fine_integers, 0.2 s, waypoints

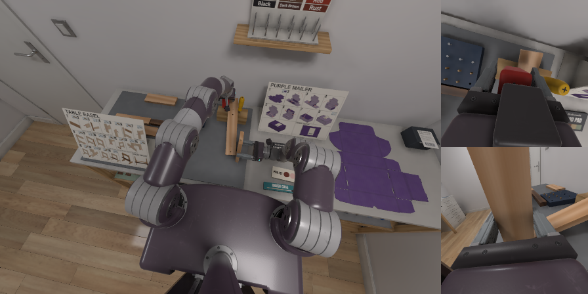R 430 -22 120, 1 100 1, 100 -1 0, 70. L 712 96 178, 48 3 -88, 6 -100 0, 71. Base. Head 10 62. Camera 7 10 918, 46 8 -88, 17 -99 0
43013,-2202,12039,-12128,-11964,-12155,6974,71231,9603,17839,-30301,-999,-7735,7135,0,0,0,1679,10830

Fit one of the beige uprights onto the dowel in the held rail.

43018,-2167,11938,-12184,-11964,-12105,5955,71273,9544,17826,-30326,-865,-7724,3135,-7,8,-1,1699,10826
